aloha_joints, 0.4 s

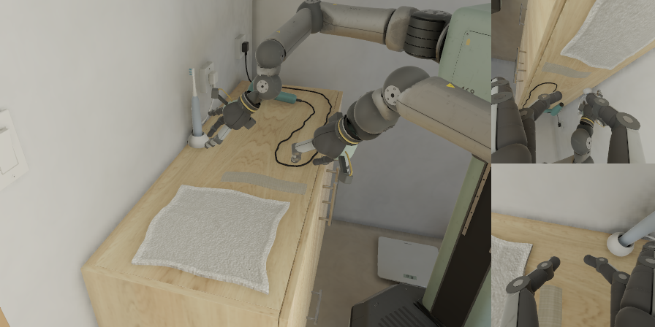R joints 92 73 -101 111 -66 -44 -120, 585 -496 100, 56 -41 -72, -52 -85 9, 37, tips 0 -30 144, 23 102 130, 0 24 146, -23 102 129. L joints 85 19 -79 104 -59 -3 -27, 491 -157 181, 8 -65 -75, 93 -23 30, 37, tips 0 30 145, 23 -98 133, 0 -25 146, -23 -98 133. Torso joints 735. Camera 980 452 655, -40 -75 -53, -88 48 0
[1.487, 0.335, -1.379, 1.823, -1.027, -0.055, -0.468, 0.29, 0.000, 0.030, 0.145, 0.023, -0.098, 0.133, 0.000, -0.025, 0.146, -0.023, -0.098, 0.133, 1.612, 1.280, -1.767, 1.941, -1.150, -0.776, -2.093, 0.29, 0.000, -0.030, 0.144, 0.023, 0.102, 0.130, 0.000, 0.024, 0.146, -0.023, 0.102, 0.129, 0.735]

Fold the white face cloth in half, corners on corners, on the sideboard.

[1.569, 0.212, -1.526, 1.760, -0.983, -0.108, -0.994, 0.31, 0.000, 0.030, 0.145, 0.023, -0.102, 0.129, 0.000, -0.028, 0.146, -0.023, -0.102, 0.129, 1.611, 1.175, -1.740, 1.823, -1.167, -0.673, -2.124, 0.31, 0.000, -0.030, 0.144, 0.023, 0.103, 0.129, 0.000, 0.027, 0.146, -0.023, 0.103, 0.129, 0.735]
